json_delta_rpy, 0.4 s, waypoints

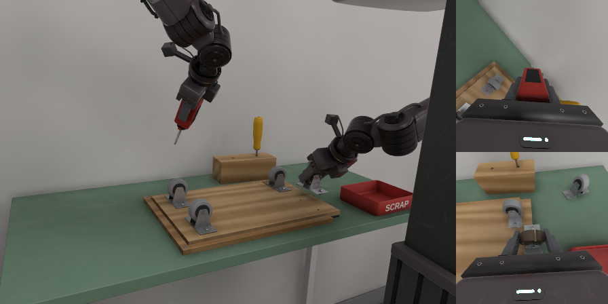R 373 -64 71, 71 9 -70, 13 -99 0, 49. L 444 261 245, 71 7 -71, 58 -63 52, 42. Base. Camera -422 479 371, 91 -34 -25, -34 -94 4

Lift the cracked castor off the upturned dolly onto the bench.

{"right": {"position": {"x": 49.0, "y": -36.4, "z": -3.5}, "grip": 0.36}, "left": {"position": {"x": -0.5, "y": 0.0, "z": 0.9}, "rotation": {"roll": 0.0, "pitch": -0.1, "yaw": 0.0}, "grip": 0.29}, "base": {"forward": -0.1, "left": 0.0, "turn_left": 0.0}}
